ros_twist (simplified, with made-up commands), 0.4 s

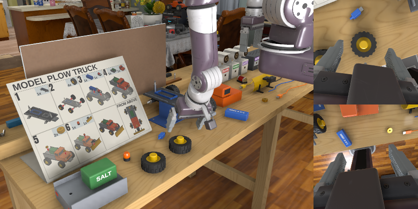R 326 -127 1068, 0 0 -100, 0 -100 0, 94. L 276 329 895, 47 -18 -86, -47 -88 -7, 92. Base. Camera -255 950 1329, 67 -63 -40, -69 -72 -2

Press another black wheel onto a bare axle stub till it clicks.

right_twist: {linear: {x: -0.001, y: 0.002, z: 0.001}, angular: {x: 0.00, y: 0.00, z: 0.00}}
right_gripper: {position: 0.094}
left_twist: {linear: {x: -0.037, y: 0.035, z: -0.036}, angular: {x: -0.39, y: -0.46, z: 0.05}}
left_gripper: {position: 0.092}
cmd_vel: {linear: {x: 0.000, y: 0.000}, angular: {z: -0.002}}
